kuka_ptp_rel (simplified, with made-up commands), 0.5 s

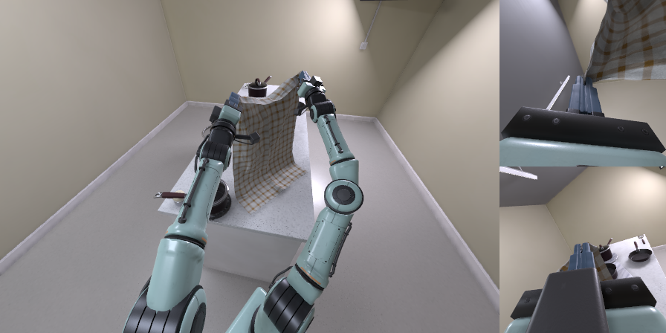R joints -83 -37 -82 47 -74 7 26, 352 -782 1413, 73 -63 26, -57 -77 -27, 2. L joints -66 51 -14 48 -16 -9 73, 395 -419 1415, 52 -81 25, 52 7 -85, 2. Torso joints 332. Camera 10 -61 1623, 48 -54 -69, -75 -67 0

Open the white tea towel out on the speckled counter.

R: PTP_REL {A1 -3.14, A2 3.70, A3 -14.01, A4 0.87, A5 -0.08, A6 -5.27, A7 9.00}
R: GRIP(2.6)
L: PTP_REL {A1 0.70, A2 2.31, A3 -2.42, A4 0.02, A5 1.84, A6 -2.97, A7 -0.54}
L: GRIP(4.1)
